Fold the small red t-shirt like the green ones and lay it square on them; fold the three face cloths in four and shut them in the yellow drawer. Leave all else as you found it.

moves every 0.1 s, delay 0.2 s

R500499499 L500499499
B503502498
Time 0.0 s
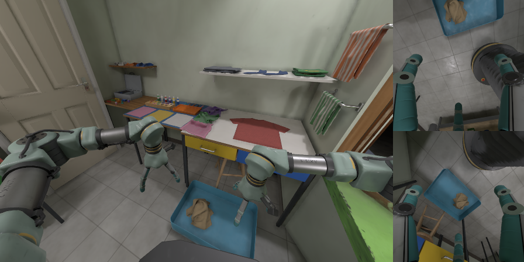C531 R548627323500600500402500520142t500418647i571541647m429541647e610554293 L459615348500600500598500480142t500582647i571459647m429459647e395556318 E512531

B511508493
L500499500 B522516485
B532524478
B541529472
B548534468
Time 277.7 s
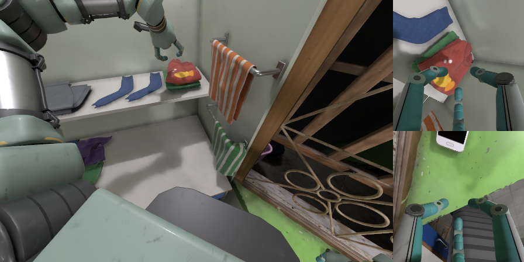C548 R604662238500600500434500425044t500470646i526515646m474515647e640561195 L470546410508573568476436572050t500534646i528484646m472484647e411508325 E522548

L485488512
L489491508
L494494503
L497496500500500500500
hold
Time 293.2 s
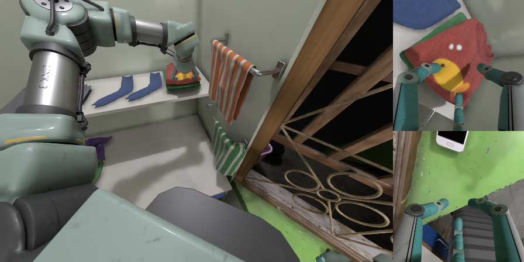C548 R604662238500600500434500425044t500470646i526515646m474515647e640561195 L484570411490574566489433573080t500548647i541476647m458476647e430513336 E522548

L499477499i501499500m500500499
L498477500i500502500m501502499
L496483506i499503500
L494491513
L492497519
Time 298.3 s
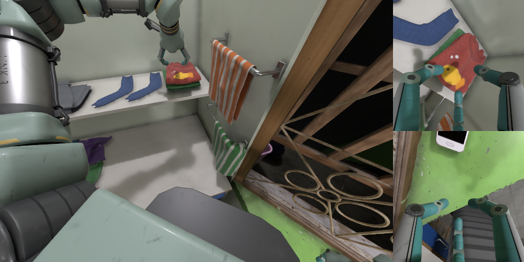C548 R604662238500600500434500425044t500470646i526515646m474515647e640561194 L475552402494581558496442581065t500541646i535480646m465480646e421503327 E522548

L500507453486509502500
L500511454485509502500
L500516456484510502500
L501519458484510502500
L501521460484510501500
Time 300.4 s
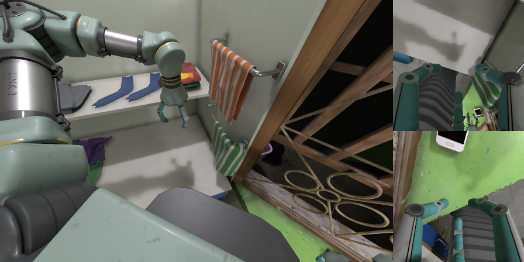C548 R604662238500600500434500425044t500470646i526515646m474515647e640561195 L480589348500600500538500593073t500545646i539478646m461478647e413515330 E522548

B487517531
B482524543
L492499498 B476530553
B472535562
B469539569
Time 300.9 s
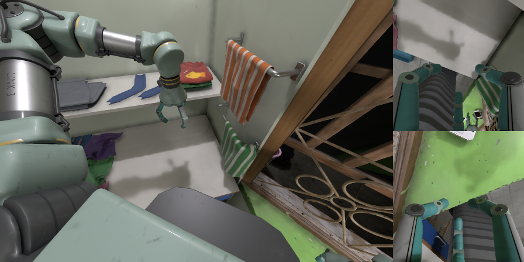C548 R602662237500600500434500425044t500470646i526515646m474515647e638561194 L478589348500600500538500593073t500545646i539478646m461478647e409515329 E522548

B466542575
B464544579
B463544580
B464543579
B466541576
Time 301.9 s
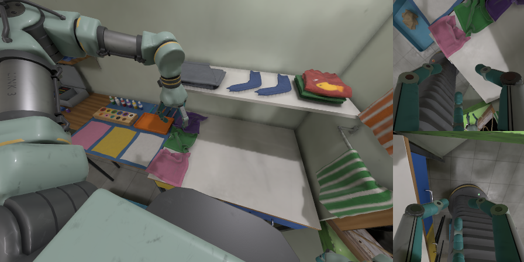C548 R604662237500600500434500425044t500470646i526515646m474515647e641561195 L480589348501600500538500593073t500545646i539478646m461478647e414515330 E522548

B491511520
hold
hold
hold
hold
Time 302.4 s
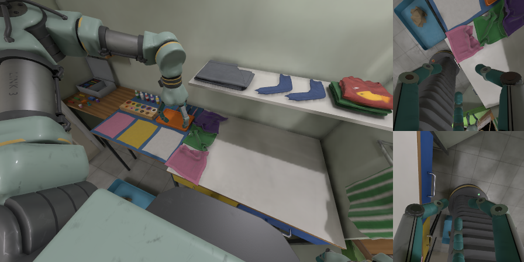C548 R605662238500600500434500425044t500470646i526515646m474515647e642561195 L481589349501600500538500593073t500545646i539478646m461478647e415515331 E522548

hold
hold
hold
hold
hold
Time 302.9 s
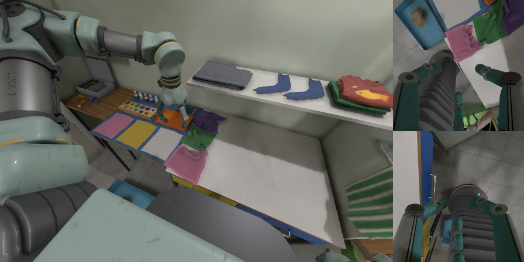C548 R604662238500600500434500425044t500470646i526515646m474515647e640561195 L480589348500600500538500593073t500545646i539478646m461478647e412515330 E522548

hold
hold
hold
R498500499 L498500499
R498503499e500505501 L498504499e501505501
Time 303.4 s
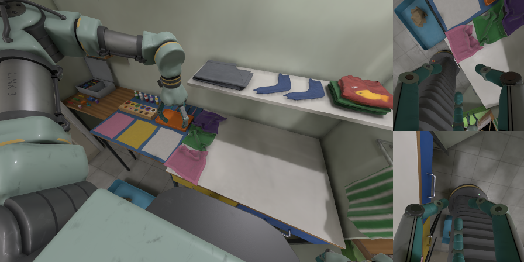C548 R604662238500600500434500425044t500470646i526515646m474515647e640561195 L480589348500600500538500593073t500545646i539478646m461478647e413515330 E522548

R499509499e500511501 L498509499e501511501
R500516499e500518501 L499516499e501518501
R500521499e501522502 L499521499e502523501
R499526500e501526503 L500526499e502526501
R499528500e501528504 L499529499e502528502
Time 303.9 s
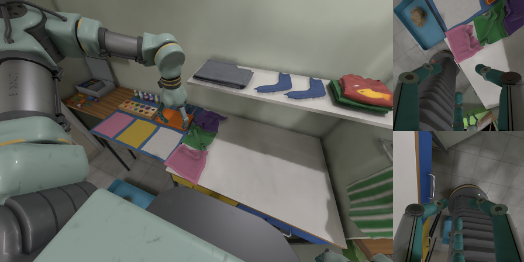C548 R604663238500600500434500425044t500470646i526515646m474515647e640561195 L480589348500600500538500593073t500545646i539478646m461478647e413516331 E522548

R498527499e500527503 L499527499e502527502
R499522499e500524502 L498522499e501524501
R499521500e500523502 L499521499e501523501
R499521499e500523501 L499520499e501523500
R499522499e500525501 L499523499e502525501
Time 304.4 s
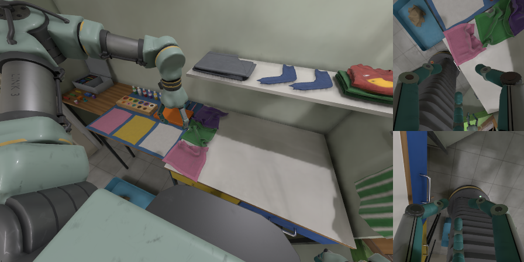C548 R604664238500600500434500425044t500470646i526515646m474515647e640562196 L480591348500600500538500593073t500545646i539478646m461478647e413516331 E522548

R499522499e500524500 L499522499e501524500
R499523499e500525501 L499523499e501525501
R499522500e500524502 L499522499e501524501
R499521500e500523502 L499522499e502523501
R499520499e500522501 L499521499e502522500
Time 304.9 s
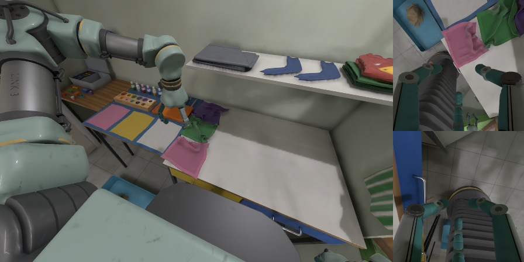C548 R604664238500600500434500425044t500470646i526515646m474515647e640562196 L480590348500600500538500593073t500545646i539478646m461478647e413516331 E522548

R499522499e500524501 L499522499e502523500
R499524499e500526501 L499524500e501526501
R499524499e500526502 L499524500e501526501
R500524500e500525502 L499524500e501526501
R500523500e500525502 L499523499e501525501
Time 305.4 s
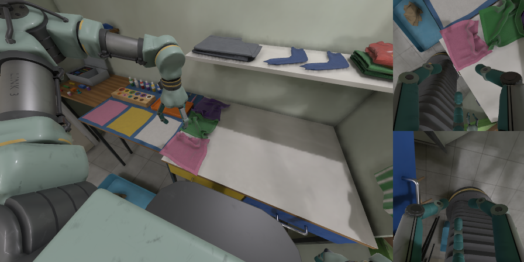C548 R604664238500600500434500425044t500470646i526515646m474515647e640562196 L480590348500600500538500593073t500545646i539478646m461478647e413516331 E522548

R499522499e500524501 L499521499e501524500
R499522499e500525501 L499522499e501524500
R499522500e500525500 L499522499e501524500
R499519499e500523498 L499519499e501523500
R499513499e500518498 L499513499e501517500
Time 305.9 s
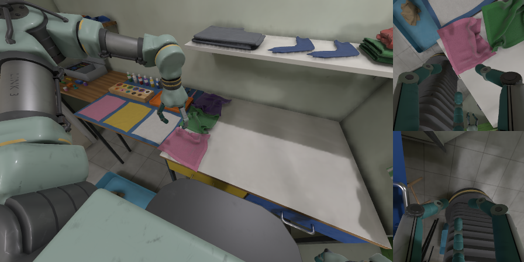C548 R604663238500600500434500425044t500470646i526515646m474515647e640561196 L480590348500600500538500593073t500545646i539478646m461478647e413516331 E522548

R500507500e500510499 L499507499e501510500
hold
hold
hold
hold
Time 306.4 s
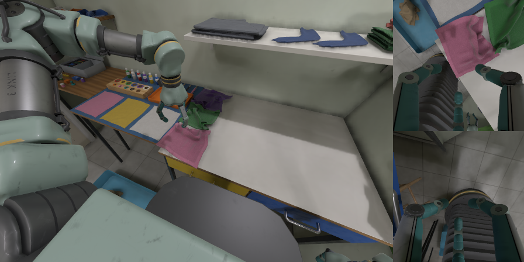C548 R604662238500600500434500425044t500470646i526515646m474515647e640561195 L480588348500600500538500593073t500545646i539478646m461478647e413515330 E522548

R499499499
Rt500499500i502501500m499501500 Lt500501500i501499500m499499500
R500495500t500490500i509505500m491505500 L500502500t500509500i508495500m492495500
R501490501500499500500t500482500i516509500m484509500 L501505500502500499500t500518500i515491500m485491500
R502482503500498500500t500476500i521512500m479513500 L502509502503501498500t500523500i521488500m479488500
R502475504500498500500t500473500i524514500m476514500 L502513502505501498500t500527500i524486500m477487500
R503471505500497500500t500474500i525514500m475515500 L502516503505502498500t500520501m482490500
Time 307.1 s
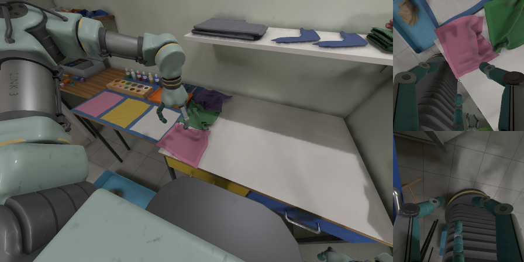C548 R604660238500600500434500425067t500458646i536520646m464520647e640560194 L480590349501600501538499593096t500557647i548472647m452472647e413516331 E522548

R504469505500497500500t500472500i525515500m475514500 L503517503506502498500t500511500i512493499m488493499
R504469505500497500500t500481500i517510500m483510499 L503517503506502497500t500505500
R504469505500498500500t500491500 L504517503506501497500t500504499
R504469505500498500500t500497500 L503517503505501497500t500502500
R504469505500497500500 L503516503505501497500
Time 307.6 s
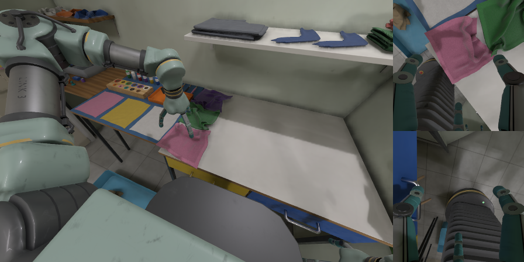C548 R606647240500600500438500422142t500419647i570540647m430540647e639556188 L482597351504599509540490591142t500581647i571459646m430459647e413519332 E522548

R505469505500497500500t500499500 L503516503505502497500t500499500
R505470506500497500500 L503516503506502497500
R506470506500497500500t500501500 L504517503506501498500
R505470506500497500500 L504517503506501498500
R505471507500497500500 L504517503505501498500
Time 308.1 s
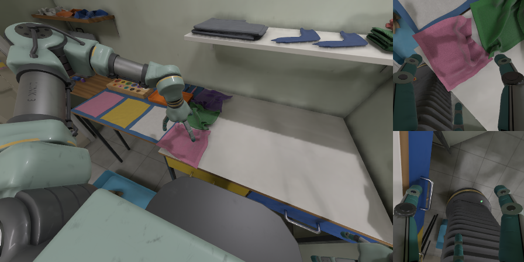C548 R609633243500600500441500419142t500417647i571541647m430541647e637553182 L484605353509598518541480589142t500582647i571459646m429459647e413524334 E522548

R504473509500497500500 L503516503505502497500
R505476514500497500500 L502515503
R507479518500497499500 L501515503e505508504
R509482522500496499500 L502515503
R509484523500496500500 L502515502
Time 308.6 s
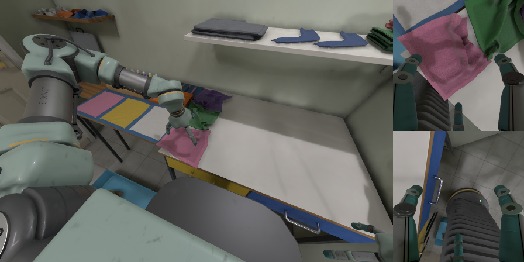C548 R611621248500600500445500416142t500418647i571541647m430541647e637552183 L486613355512596524542473586142t500582646i571459646m429459647e413530336 E522548

R510484525500496500500 L502514502
R510485525500496500500 L501513502
R510485525500496500500 L501514502
R509485525500495500500 L501514502
R509485525500496500500e505493526 L502514502e504507504
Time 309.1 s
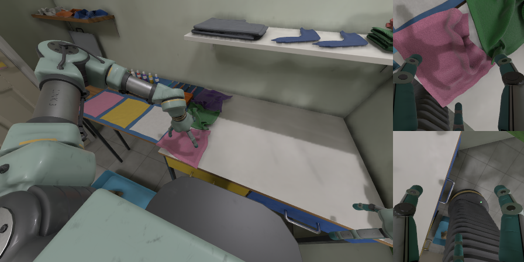C548 R616614259500600500450500413142t500418647i571541647m430541647e640551192 L487620356512596524542473586142t500582646i571459646m429459647e416533338 E522548

R509485525500496499500 L502514502
R509486526500496499500 L501515501
R507488526500495500500 L500517501
R505490526500495500500 L500517501
R503492523500495500500 L500517500
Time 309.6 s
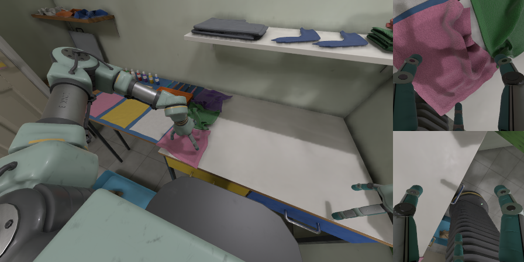C548 R620608271500600500457500410142t500418647i571541647m430541647e642549203 L488627357512596524542473586142t500582646i571459646m429459647e418537340 E522548

R502494519 L500513499
R501496513501498500500 L499509499
R500497508501498499500 L499505499
hold
hold
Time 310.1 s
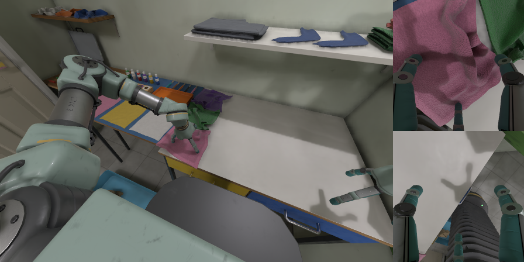C548 R622605280500600500462500408142t500418647i571541647m430541647e643547213 L488634357512596524542473586142t500582646i571459646m429459647e420542340 E522548

R499499499500500500500 Li500500501
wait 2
L500500499i499500500
L503501496i499500500
L508502491
L515501485
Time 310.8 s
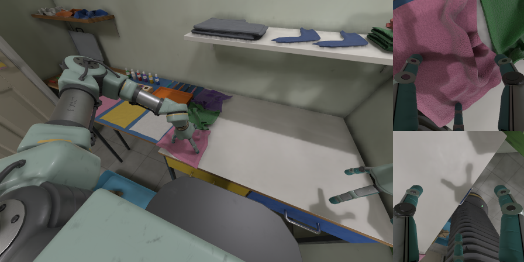C548 R622605281500600500463500407142t500418647i571541647m430541647e643547214 L488634357512596524542473586142t500582647i572459647m429459647e420543341 E522548

L521501482501499500500m499499500
L526501482501498500500e530502509
L529501483500497500500i497500501e534502509
R499498500 L530501484500497500500e535502508
L531501485501497500500i497500501
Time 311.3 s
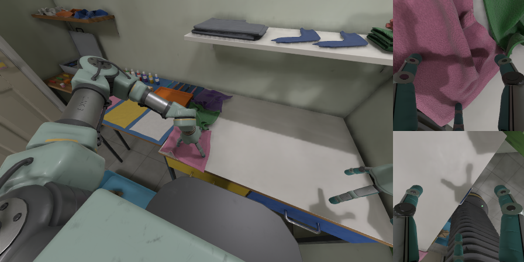C548 R622606281500600500463500407142t500418647i571541647m430541647e643547214 L497635351512596525541473587142t500582647i572459646m428459647e427544343 E522548

L530501485501497500500i497500501
L530501485501496500500m501500500
L527501487i497500501
L523501489500497499500
L517501491i497501501
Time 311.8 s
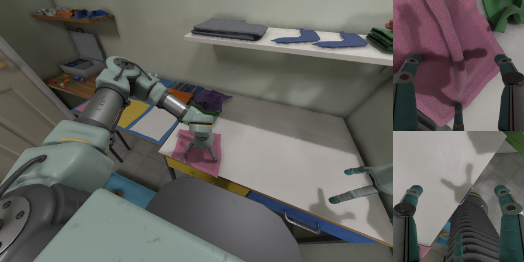C548 R622606281500600500463500407142t500418647i571541647m430541647e643547214 L511635345510596525537473589142t500582647i572459646m429459647e443545346 E522548

L512501493501498500500
L506501496501499500500i496501501
L502501498
Li497500501
hold
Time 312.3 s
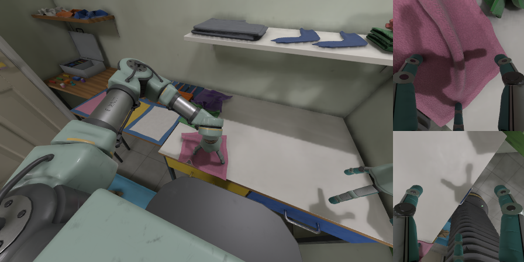C548 R622606281500600500463500407142t500418647i571541647m430541647e643547214 L517635342510596525535473590142t500582647i571459647m429459647e451546346 E522548

Lm499499500
L501501499
L506501497
L513501495
L521501492i498500501
L528501491e533503497
L532501490e536503496
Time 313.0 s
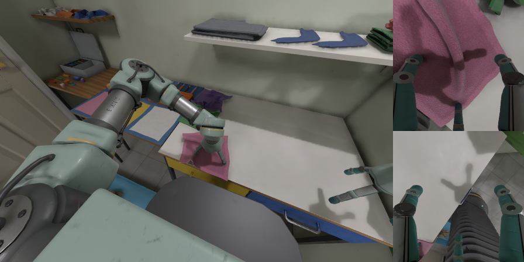C548 R622605281500600500463500407142t500418647i571541647m430541647e643547214 L519635341510596525535473590142t500582647i571459646m429459647e454547346 E522548

L533501489e536503495
L532501489
L532501489i496500502
L532501489501501500500m501500500
L533501489i496501502
